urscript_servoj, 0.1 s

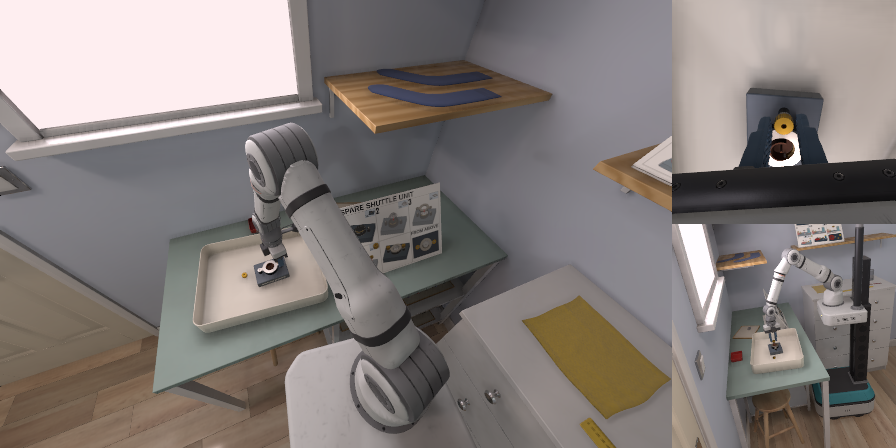R joints -25 48 105 0 27 96, 536 220 70, 0 0 -100, -95 -31 0, 25. Torso joints 598. Base. Head -14 48. Camera 0 132 828, 65 -16 -74, -24 -97 0
servoj([-0.4312, 0.8400, 1.8348, 0.0063, 0.4644, 1.6811])
rq_move(198)
set_torso([0.598])
set_base([0.000, 0.000, 0.0000])
set_head([-0.2420, 0.8370])

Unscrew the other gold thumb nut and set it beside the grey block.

servoj([-0.4317, 0.8381, 1.8375, 0.0059, 0.4597, 2.2100])
set_head([-0.2406, 0.8360])
